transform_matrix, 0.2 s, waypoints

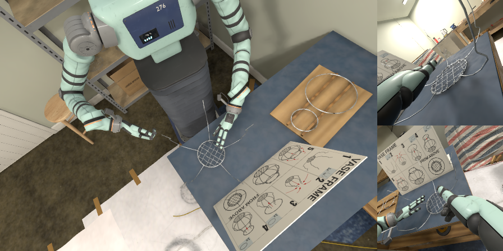R 306 -171 1021, -20 92 -33, 86 0 -51, 0, tips 54 80 67, 19 68 88, 4 71 93. L 420 66 827, 22 -33 -92, -69 61 -39, 25, tips 47 -87 62, 22 -121 81, 3 -130 84. Base. Camera 663 -32 1652, -40 -3 -92, 40 89 -20
right matrix: 0.475 0.857 -0.198 0.306 0.382 0.002 0.924 -0.171 0.793 -0.515 -0.327 1.021; gripper: 0.000; thumb: 0.054 0.080 0.067; index: 0.019 0.068 0.088; middle: 0.004 0.071 0.093
left matrix: -0.691 -0.689 0.220 0.420 -0.717 0.613 -0.332 0.066 0.094 -0.387 -0.917 0.827; gripper: 0.025; thumb: 0.047 -0.087 0.062; index: 0.022 -0.121 0.081; middle: 0.003 -0.130 0.084
base: 0.000 0.000 0.000

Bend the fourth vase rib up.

right matrix: 0.472 0.856 -0.210 0.304 0.393 0.009 0.919 -0.167 0.789 -0.517 -0.333 1.019
left matrix: -0.689 -0.690 0.224 0.424 -0.719 0.611 -0.330 0.059 0.091 -0.388 -0.917 0.816; middle: 0.003 -0.131 0.084
